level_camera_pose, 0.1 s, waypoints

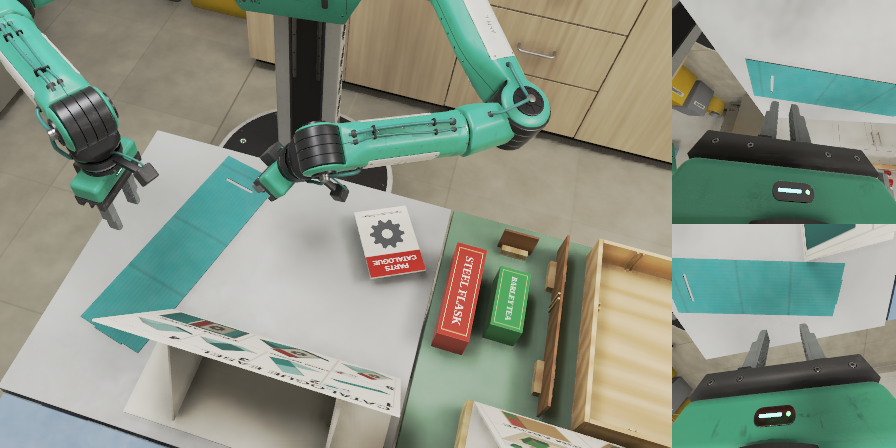R -305 873 603, 4 100 -3, -33 -1 -94, 45. L -88 942 722, -48 82 31, -54 0 -84, 16. Base. Camera 1053, 4 83 56, 100 -5 0
R424718401504600497467499406045 L478736430452582531446500416016 B500500500

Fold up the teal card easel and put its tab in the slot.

R416726395504600496478497402032 L472740430452582531446500416010
